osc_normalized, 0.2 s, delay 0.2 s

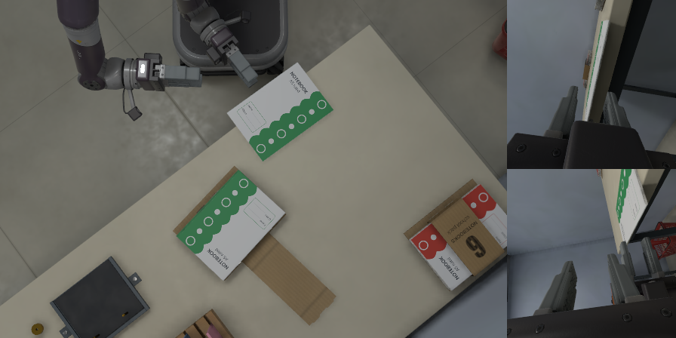R 468 -55 97, 7 100 0, 0 0 -100, 43. L 447 65 6, 80 59 1, 0 1 -100, 37. Base. Camera 812 63 1362, -11 0 -99, 2 100 0

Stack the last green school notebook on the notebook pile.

[0.000, 0.000, 0.000, 0.000, 0.000, 0.000, 0.09, 0.005, 0.004, 0.001, 0.000, 0.000, 0.000, 0.21, 0.000, 0.000, 0.000]
